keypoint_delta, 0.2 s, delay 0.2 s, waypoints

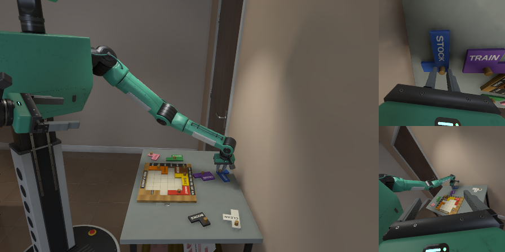R -322 208 588, 67 18 72, 66 30 -69, 110. L 235 697 1150, -5 93 37, -99 0 -12, 25. Base. Camera 727, 3 36 93, 100 -7 0

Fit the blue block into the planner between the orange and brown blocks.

R500500500500500500500500500 L499500499526500505477499499 B500500500
